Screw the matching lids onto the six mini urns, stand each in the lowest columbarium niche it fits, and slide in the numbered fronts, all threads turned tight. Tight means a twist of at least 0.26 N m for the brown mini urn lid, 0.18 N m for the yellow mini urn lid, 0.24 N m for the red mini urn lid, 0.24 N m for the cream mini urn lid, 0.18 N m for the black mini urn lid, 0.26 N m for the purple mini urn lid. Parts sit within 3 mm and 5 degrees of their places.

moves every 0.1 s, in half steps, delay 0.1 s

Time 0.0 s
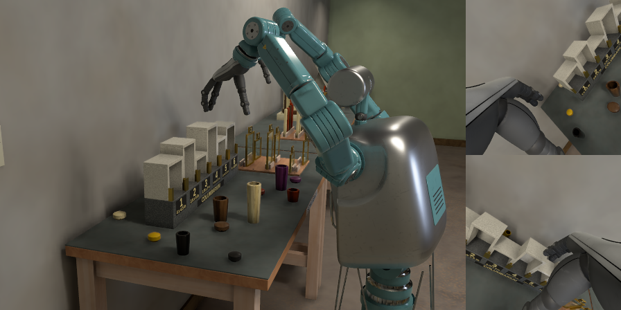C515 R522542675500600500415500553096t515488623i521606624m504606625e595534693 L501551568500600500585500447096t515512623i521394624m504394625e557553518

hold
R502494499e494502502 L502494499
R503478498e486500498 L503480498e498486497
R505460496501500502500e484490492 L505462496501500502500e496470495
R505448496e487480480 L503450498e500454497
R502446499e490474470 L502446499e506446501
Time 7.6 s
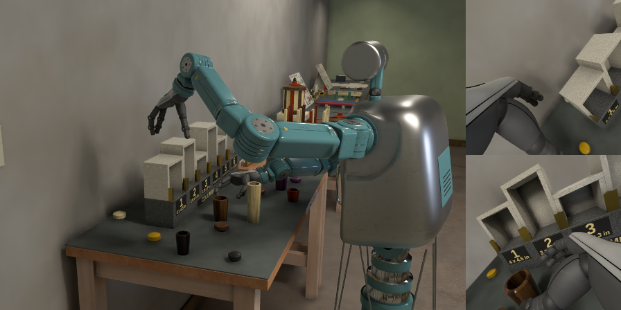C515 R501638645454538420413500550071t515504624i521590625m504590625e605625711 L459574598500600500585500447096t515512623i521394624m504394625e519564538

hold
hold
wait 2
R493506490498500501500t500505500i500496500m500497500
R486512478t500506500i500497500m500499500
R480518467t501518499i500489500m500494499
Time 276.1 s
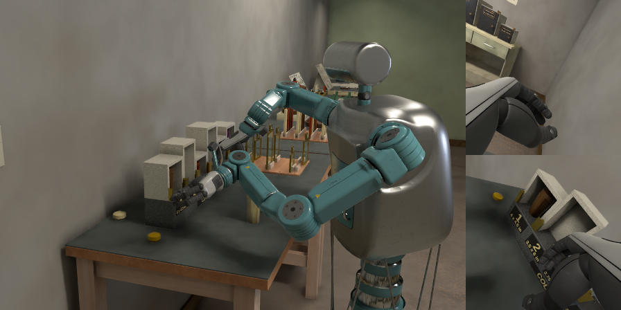C515 R499619654501600500401501488056t515511624i522582626m504582625e557561730 L466612557409538487486500599014t515467624i521438625m504439625e548616540

B531545562
B527539554
B522532545
B517524535
B512516523
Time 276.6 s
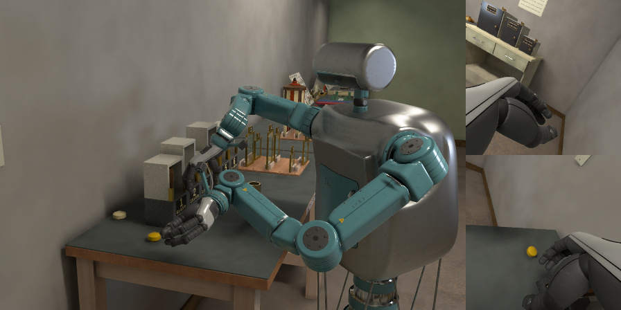C515 R481619600501600500406501466056t515511624i522582626m504582625e516561681 L470612497414538467464500593014t515467624i521438625m504439625e554616494

B506507511
hold
hold
hold
hold
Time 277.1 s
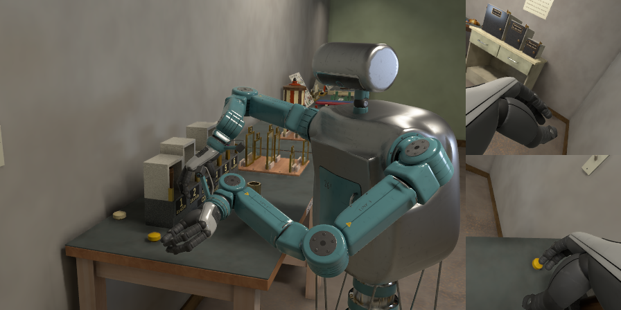C515 R480619596501600500407501464056t515511624i522582626m504582625e514561677 L471612493414538465462500593014t515467624i521438625m504439625e555616491

hold
hold
R497490510500504500500
R493476520500512500500
R485456539499522498500
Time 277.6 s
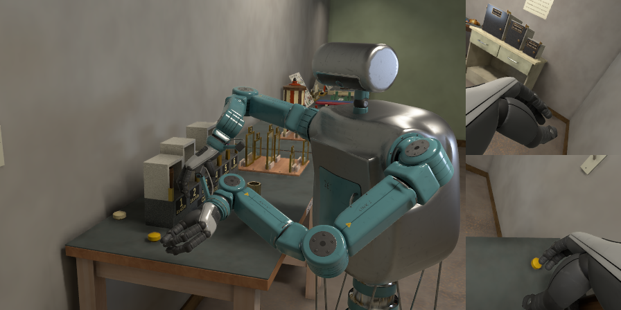C515 R479617597501600500406501466056t515511624i522582626m504582625e514561677 L471612493414538465462500593014t515467624i521438625m504439625e555616491

R477442555498528497500
R473432566499534498500
R471428570500538497500
R469430572500538497500
R468436573500538497500
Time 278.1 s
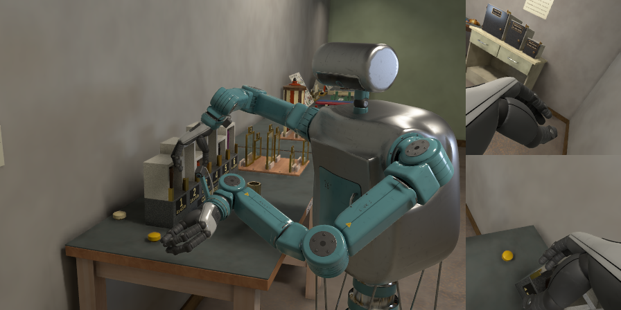C515 R472599614503600498400503498056t515511624i522582626m504582625e521561684 L471612493414538465462500593014t515467624i521438625m504439625e555616491

R464442575500538497500
R464450575500538497500
R463456576500538497500e508490504
R463460576500538497500e507486502
R463466576502538499500
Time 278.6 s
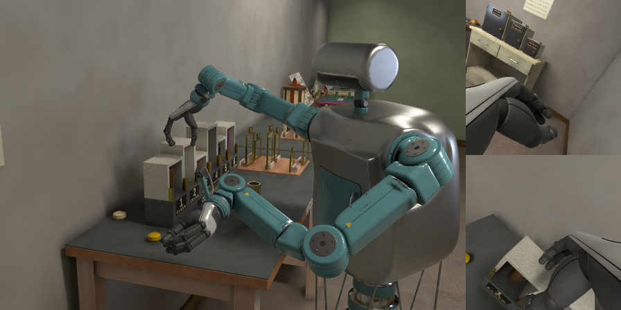C515 R462586634505600495405506532056t515511624i522582626m504582625e524559685 L471612493414538465462500593014t515467624i521438625m504439625e555616491

R463474576502538499500
R460482576500538500500
R460490576500538500500
R461498578502538499500
R461504578502538499500
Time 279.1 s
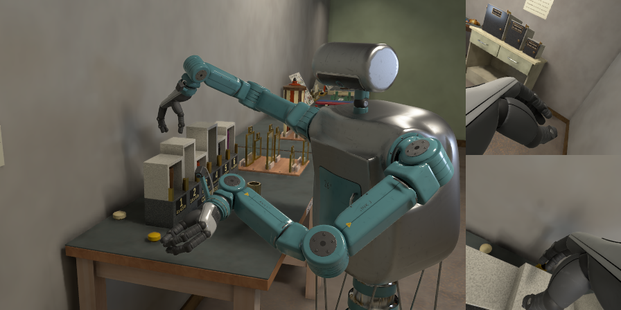C515 R453582652505600494420507560056t515511624i522582626m504582625e523558685 L471612493414538465462500593014t515467624i521438625m504439625e555616491

R460512576502538499500
R462520575500538500500
R463530574500538500500e489494489
R463540574500538500500
R464548571500538500500
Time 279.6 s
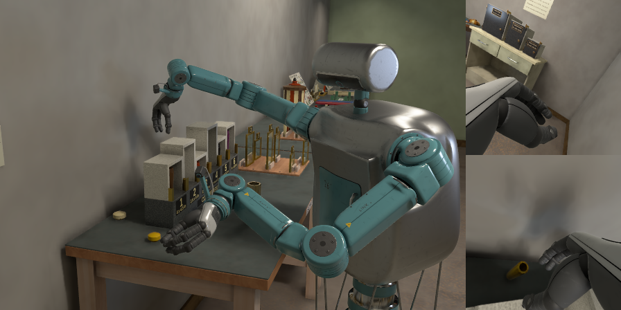C515 R441588674504600492449509585056t515511624i522582626m504582625e519557681 L471612493414538465462500593014t515467624i521438625m504439625e555616491

R465560570500536497500
R467566566502534499500
R471564560500532500500
R478550544500524500500
R486532528500516500500
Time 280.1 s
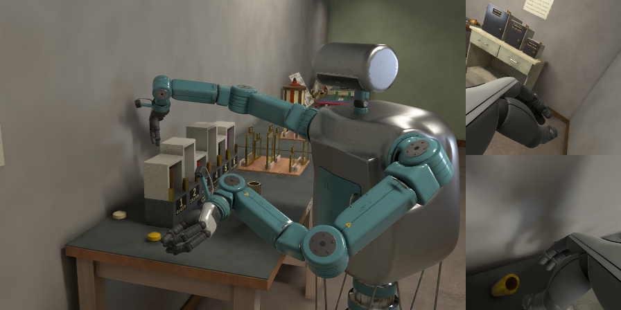C515 R433603690503599490476510597056t515511624i522582626m504582625e511560674 L471612493414538465462500593014t515467624i521438625m504439625e555616491

R494514512501508502500
R497504502
hold
hold
R499508496
R498520494
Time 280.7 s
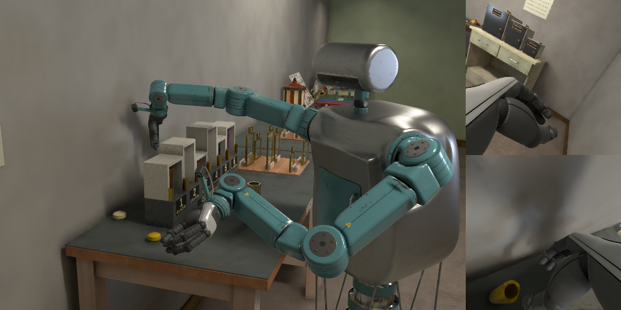C515 R432605691502600490480510597056t515511624i522582626m504582625e510561672 L471612493414538465462500593014t515467624i521438625m504439625e555616491

R496536488
R495548484
R495550486
R496546491
R499536496e500508500
